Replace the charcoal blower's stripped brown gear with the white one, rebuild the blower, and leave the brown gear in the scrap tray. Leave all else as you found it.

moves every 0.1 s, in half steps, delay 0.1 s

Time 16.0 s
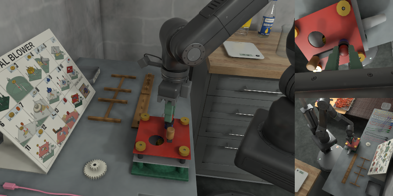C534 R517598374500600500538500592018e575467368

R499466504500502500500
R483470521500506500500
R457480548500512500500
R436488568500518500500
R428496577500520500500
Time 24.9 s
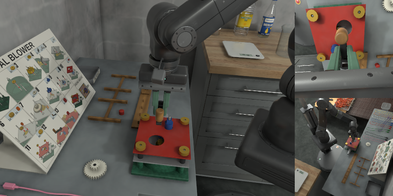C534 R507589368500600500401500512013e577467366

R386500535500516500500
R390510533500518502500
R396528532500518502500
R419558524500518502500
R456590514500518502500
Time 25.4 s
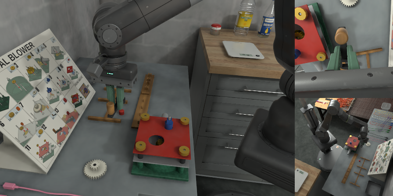C534 R477593377500600500404501528013e553477368

R485608505500516502500
R500612502500514502500
R504598501500510502500
R504574499500508500500
R504550499
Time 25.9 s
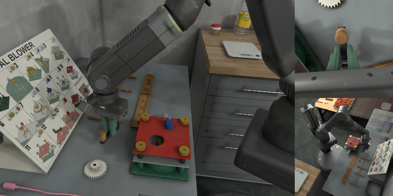C534 R473620378500600500408500540013e535491368

R504532499
R504518499
hold
hold
hold
R502498502500500502522
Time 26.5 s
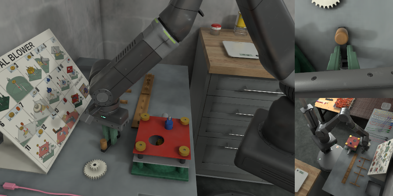C534 R474627378500600500409500541013e531496367

hold
R502498500500500500500
hold
hold
R502498502
R502486502
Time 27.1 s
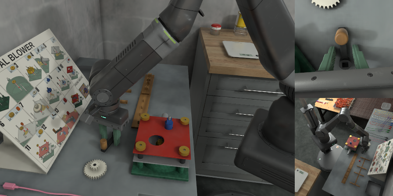C534 R473627378500600500409500541035e531496367

R502466502500502500500
R502438500500512500500
R502416500500530500500
R515404493500550500500
R535404482500564500500
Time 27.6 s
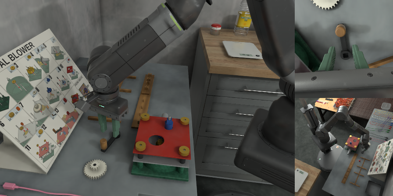C534 R473615378500600500414500551035e537490368

R560424470500572500500
R580460458500576500500
R589486452500576500500
R591496450500576498500
R593498450500578498500
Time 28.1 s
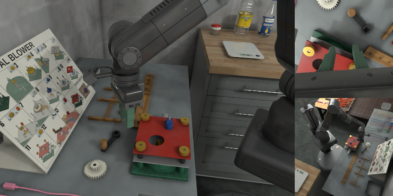C534 R490600369499600500464500593035e556476364

R595500448500578500500
R597498447498574500500
R599498449498568500500
R588498455500556500500
R569498464500540500500
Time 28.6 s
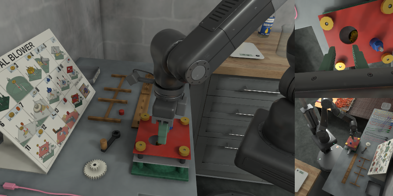C534 R515599354499600500532500595035e573469360

R545500476498522498500
R519500491498508498500
hold
R500500502
hold
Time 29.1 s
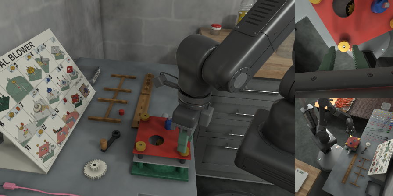C534 R525599349500600500550500587035e580467359

R502506502
R502520500
R502528500
R502526502
R502516502
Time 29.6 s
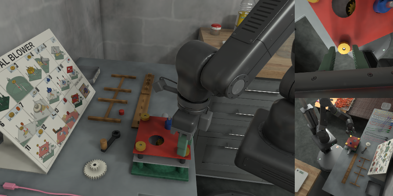C534 R525603348500600500550500587035e576468357

hold
hold
hold
R500500502500502500465
hold
R500498502500500500500
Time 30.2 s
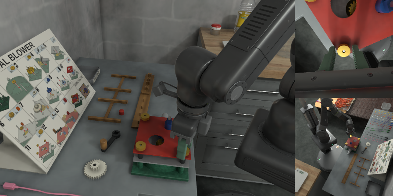C534 R525605349500600500550500587035e575469356

hold
hold
hold
R502498502500474500500
R502498502500428500500
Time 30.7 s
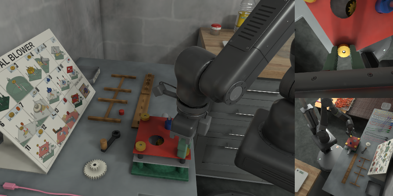C534 R525605349500600500548500588024e574469356

R502498502500394500500
R502498502500384500500
R502498502500384500500
R502498502500384500500
R500498502500382500500
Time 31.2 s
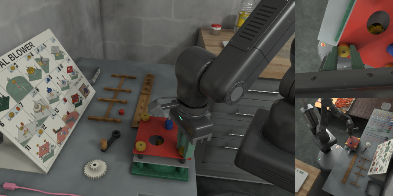C534 R525605348500600500454500589024e575469356

R500498502500382500500
R500498502500384500500
R500498502500384500500
R500498502500382500500
R500498502500382500500
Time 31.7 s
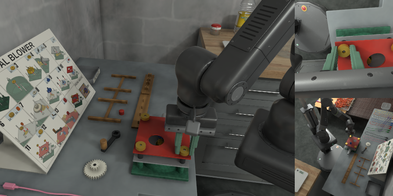C534 R525605348500600500400500499024e575469356

R500498502500384500500
R500498502500384500500
R500498502500384500500
R500498502500384500500
R500498502500382500500
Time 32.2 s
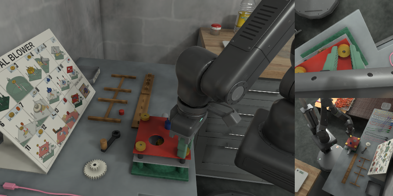C534 R525605348500600500454500411024e575469356

R500498502500382500500
R500498502500410500500
R500498502500456500500
hold
hold
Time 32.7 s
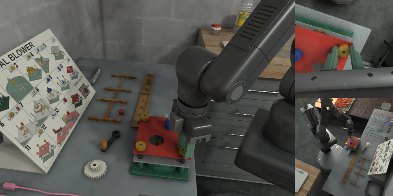C534 R525605349500600500527500404024e575469356

R500498502500500500511
hold
hold
hold
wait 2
R502500502500508500500
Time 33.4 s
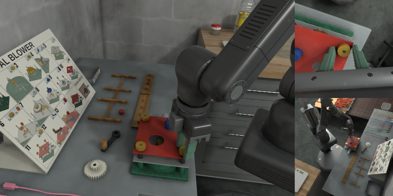C534 R525605349500600500527500404035e575469356

R502500500500548500500
R500498500500590500500
R500498502500608500500
R502500502500612500500
R502500502500612500500
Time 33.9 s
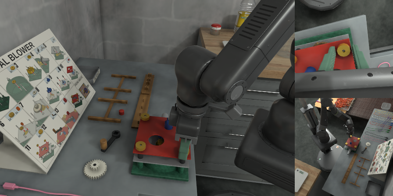C534 R525605349500600500462500407035e575469356

R500498502500612500500
R500498502500614500500
R502500502500614500500
R502500502500612500500
R502500502500612500500
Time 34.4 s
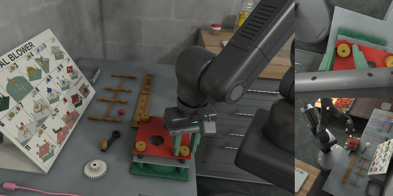C534 R525605349500600500401500488035e575469356

R500498502500612500500
R500498500500612500500
R500498500500612500500
R502500502500614500500
R502500502500614500500
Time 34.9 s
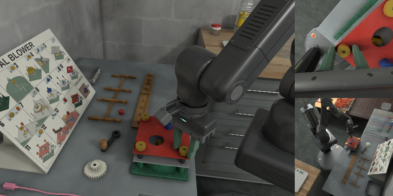C534 R525605348500600500440500580035e575469356

R502500502500612500500
R500500502500612500500
R500500502500612500500
R502498502500612500500
R502498502500614500500
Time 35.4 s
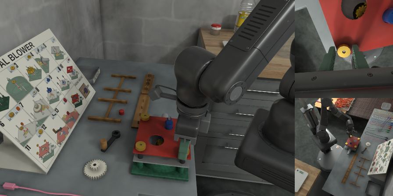C534 R525605349500600500540500592035e574469356

R502498502500614502500
R500500500500612502500
R502500500500612500500
R500500502500612500500
R500498502500612500500
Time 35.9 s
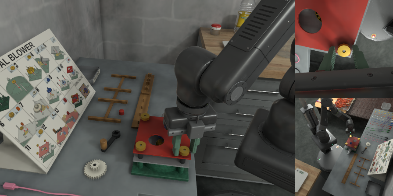C534 R525605348500600500600500510035e575469356

R502498502500606502500
R502498502500566502500
R502500502498524500500
hold
hold
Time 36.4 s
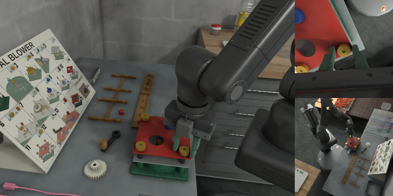C534 R525605349500600500587500450035e575469356

R500498502500498500465
hold
hold
hold
R500500502500492500500
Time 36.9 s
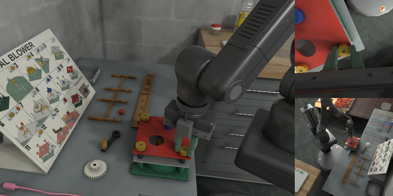C534 R525605348500600499587500451024e575469356

R500500502500454500500
R500500500500412502500
R500500500500390502500
R500500500500388500500
R500500500500388500500
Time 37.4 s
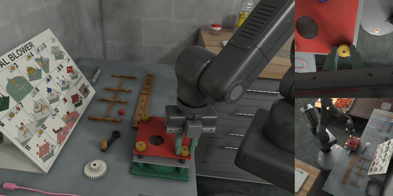C534 R525605349500600500599500514024e575469356

R500500502500386500500
R500500502500386500500
R500500500500388500500
R500500500500388500500
R500500500498386500500
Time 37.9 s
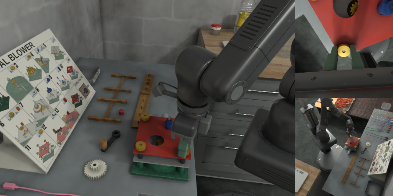C534 R525605348500600500536500593024e575469356

R500500500498386500500
R500500500500388500500
R500500500500388500500
R500500500500388500500
R500498502500388500500
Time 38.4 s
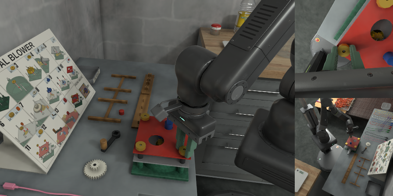C534 R525605348500600500437500577024e575469356

R500498502500386500500
R500498500500386500500
R500498500500388500500
R500498500500388500500
R500498500500386500500
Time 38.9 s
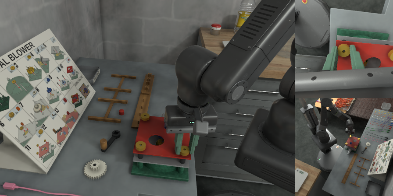C534 R525605348500600500401500483024e575469356

R500498500500386498500
R500498500500388498500
R500498502500388500500
R500498502500388500500
R500498500500388500500
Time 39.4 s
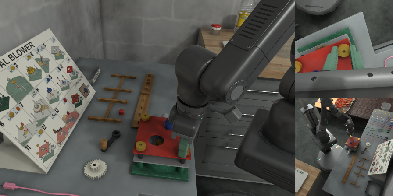C534 R525605348500600500467500406024e575469356

R500498500500394500500
R500498500500434500500
R500498500500476500500
hold
hold
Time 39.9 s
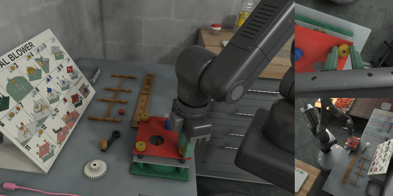C534 R525605348500600500527500404024e575469356

R500498500500500500511
hold
hold
hold
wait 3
R502500502
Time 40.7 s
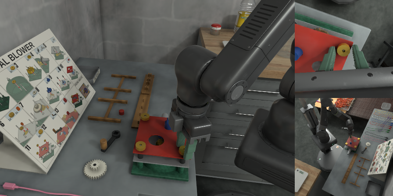C534 R525605348500600500528500404035e575469356

R502500502500510500500
R502500502500548500500
R502500502500588500500
R500500502500608500500
R500498502500612500500
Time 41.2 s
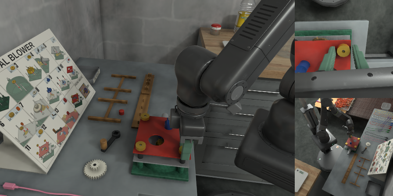C534 R525605348500600500483500401035e575469356

R502498502500614500500
R502500502500614502500
R500500502500612502500
R500498502500612500500
R502498502500614500500
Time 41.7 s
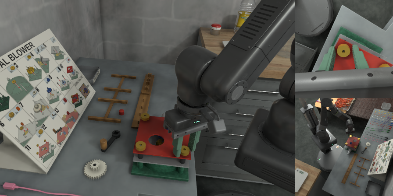C534 R525605348500600500406500466035e575469356

R502500502500614500500
R502500502500612500500
R500500502500612500500
R500498502500612500500
R500498500500612500500
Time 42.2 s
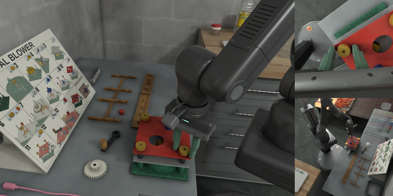C534 R525605349500600500425500566035e575469356

R502498500500612500500
R502500502500614500500
R502500502500614500500
R500500502500612500500
R500498502500612500500
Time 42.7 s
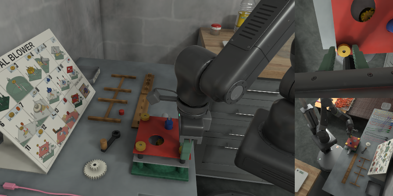C534 R525605348500600500520500598035e575469356

R502498502500612500500
R502500502500612502500
R500500502500612502500
R500500502500614500500
R502498500500614500500
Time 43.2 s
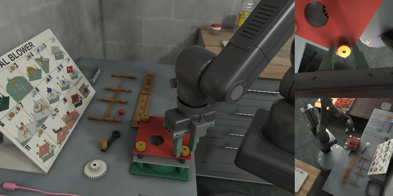C534 R525605349500600500595500531035e575469356

R502498500500612500500
R502498502500604500500
R500500502500566500500
R500500502500524502500
hold
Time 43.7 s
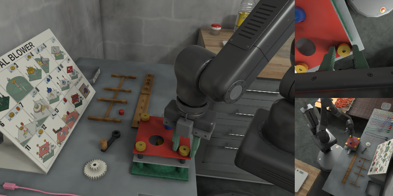C534 R525605348500600500587500451035e575469356

hold
R502498502500500500465
hold
hold
hold
hold
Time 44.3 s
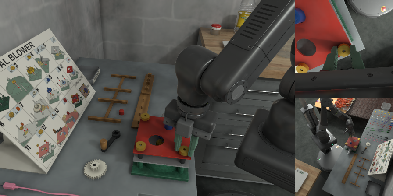C534 R525605348500600500587500451024e575469356

hold
R500500502500492500500
R500500502500452500500
R500500502500410500500
R500500502500392500500
R500500502500388500500
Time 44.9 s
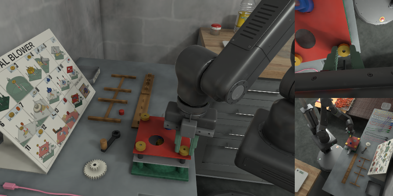C534 R525605348500600500599500483024e575469356

R500500502500386498500
R500500502500386498500
R500500502500388500500
R500500502500388500500
R500500502500388500500
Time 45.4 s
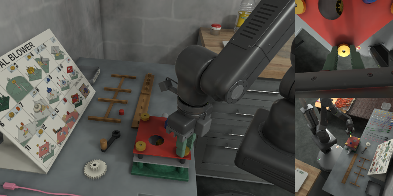C534 R525605348500600500563500577024e575469356

R500500502500388500500
R500500502500386500500
R500500502500386500500
R500500502500388500500
R500500502500388500500
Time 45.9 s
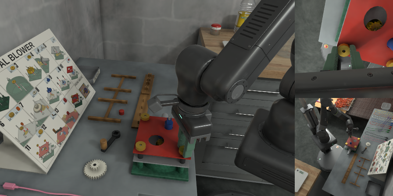C534 R525605348500600500464500593024e575469356

R500500502500386500500
R500500502500386500500
R500500502500388500500
R500500502500388500500
R500500502500388500500
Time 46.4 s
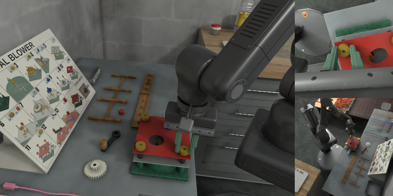C534 R525605349500600500401500514024e575469356

R500500502500388500500
R500500502500386500500
R500500502500386500500
R500500502500388500500
R500500502500388500500
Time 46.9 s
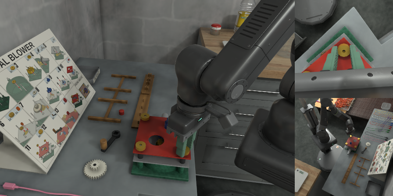C534 R525605349500600500439500421024e575469356

R500500502500386500500
R500500502500394500500
R500500502500434500500
hold
hold
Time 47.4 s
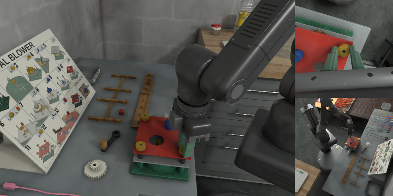C534 R525605348500600500525500403024e575469356

R500500502500500500500
hold
R500500502500500500511
hold
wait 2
R502500502500508500500
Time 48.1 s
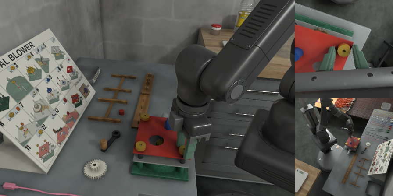C534 R525605349500600500527500404035e575469356

R502500500500546500500
R502498500500588500500
R500498502500608500500
R500498502500612500500
R502500502500614500500
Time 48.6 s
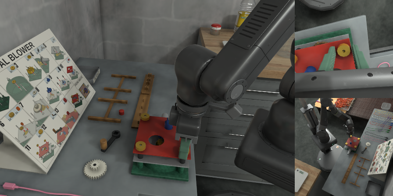C534 R525605349500600500463500407035e575469356

R502500502500614500500
R502500502500612500500
R500498502500612500500
R500498502500612500500
R500498502500614500500
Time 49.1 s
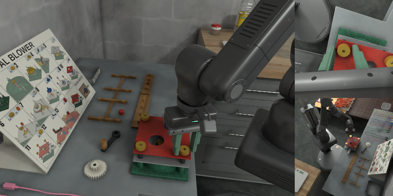C534 R525605349500600500401500487035e575469356

R502500500500614500500
R502500500500612500500
R502500502500612500500
R500498502500612500500
R500498502500612500500
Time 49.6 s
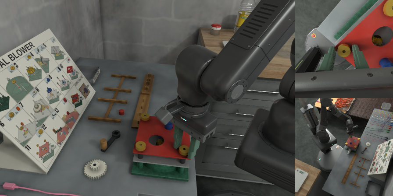C534 R525605348500600500440500580035e575469356

R502500502500614500500
R502500502500614500500
R500500502500612500500
R500498502500612500500
R502498502500612500500
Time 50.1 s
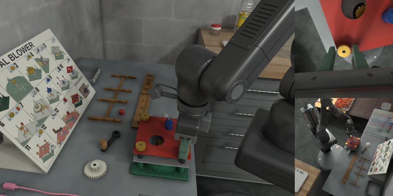C534 R525605349500600500540500592035e575469356

R502498500500612500500
R502500500500612500500
R500500502500614500500
R500500502500614502500
R500498502500612502500
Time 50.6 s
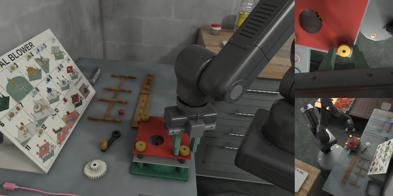C534 R525605349500600500600500509035e575469356

R502498502500604500500
R502500502498566500500
hold
R500498502500504500500
hold
